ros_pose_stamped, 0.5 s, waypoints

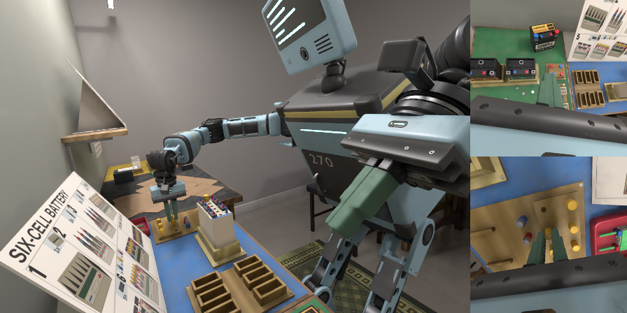R 582 -286 48, 0 0 -100, 100 1 0, 13. L 496 342 284, 69 -17 -70, -24 -97 0, 0. Base. Camera 674 485 408, -41 -88 -22, -89 44 -10
right_pose: {position: {x: 0.5819, y: -0.2862, z: 0.0476}, orientation: {x: 0.704, y: 0.710, z: 0.001, w: 0.000}}
right_gripper: {position: 0.0125}
left_pose: {position: {x: 0.4958, y: 0.3419, z: 0.2839}, orientation: {x: 0.916, y: -0.112, z: 0.383, w: 0.048}}
left_gripper: {position: 0.0000}
base: {forward: 0.0000, left: 0.0000, turn_left: 0.000}

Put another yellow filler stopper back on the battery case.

right_pose: {position: {x: 0.5747, y: -0.2761, z: 0.1427}, orientation: {x: 0.707, y: 0.707, z: -0.001, w: 0.002}}
right_gripper: {position: 0.0000}
left_pose: {position: {x: 0.4960, y: 0.3416, z: 0.2834}, orientation: {x: 0.916, y: -0.112, z: 0.383, w: 0.048}}
left_gripper: {position: 0.0005}
base: {forward: -0.0001, left: 0.0001, turn_left: 0.000}
